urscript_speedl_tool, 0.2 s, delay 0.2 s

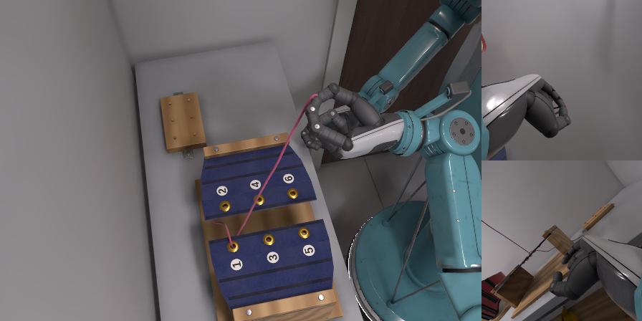R 153 860 540, -20 0 -98, -98 0 20, 12, tips 18 28 107, 17 66 108, 6 44 74. L 79 509 410, -77 -35 54, 58 -1 82, 0, tips 18 -39 107, 19 -49 108, 7 -45 63. Base. Camera 1674, -2 85 52, 100 3 0

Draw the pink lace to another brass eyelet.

speedl(in_tool([0.000, 0.000, 0.000, 0.00, 0.00, 0.00]), a=5) # right
rq_move(224) # right
set_thumb([0.000, 0.000, 0.000]) # right
set_index([0.000, 0.000, 0.000]) # right
set_middle([0.000, 0.000, 0.000]) # right
speedl(in_tool([0.176, -0.007, 0.151, -0.03, 0.21, -0.01]), a=5) # left
rq_move(254) # left
set_thumb([0.000, 0.000, 0.000]) # left
set_index([0.000, 0.000, 0.000]) # left
set_middle([0.000, 0.000, 0.000]) # left
set_base([0.000, 0.000, 0.00])
